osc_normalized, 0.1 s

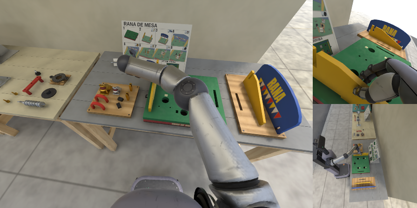R 613 28 74, 45 -6 -89, -8 -100 3, 7, tips 13 29 105, 20 49 105, 6 48 105, -9 37 46. Base. Camera 124 2 528, 58 2 -82, 3 -100 0

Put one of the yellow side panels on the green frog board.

[-0.003, 0.003, -0.004, -0.001, -0.004, 0.002, 1.00, 0.000, 0.000, 0.000, 0.000, 0.000, 0.000, 0.000, 0.000, 0.000, 0.000, 0.000, 0.000, 0.000, 0.000, 0.000]
